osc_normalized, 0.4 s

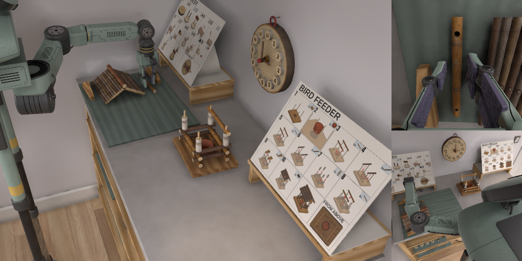R 714 341 36, 0 0 -100, -100 -9 0, 31. Base. Camera 233 -1357 982, 32 76 -57, 92 -38 1

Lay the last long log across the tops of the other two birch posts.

[-0.001, 0.004, -0.030, 0.000, 0.000, 0.000, 0.48, 0.000, 0.000, 0.000]
